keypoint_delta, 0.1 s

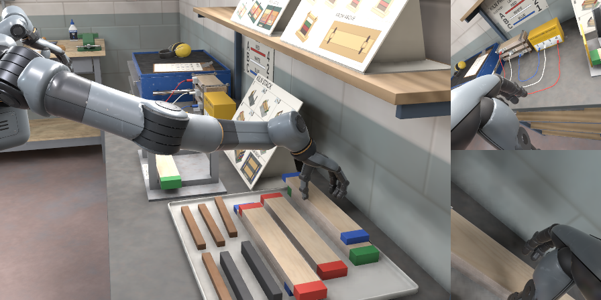R 247 554 1137, 1 100 0, 96 -1 28, 64, tips 17 8 123, 27 88 125, 6 89 125, -16 88 121. L -586 348 1636, 0 100 0, -67 0 -74, 96, tips 17 13 122, 29 -106 123, 6 -107 125, -18 -107 121. Camera 625, 0 36 93, 100 0 0

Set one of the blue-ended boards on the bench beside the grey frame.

R500515500496500499505499501t500498500i500500500m500500500r500500500 L500500500
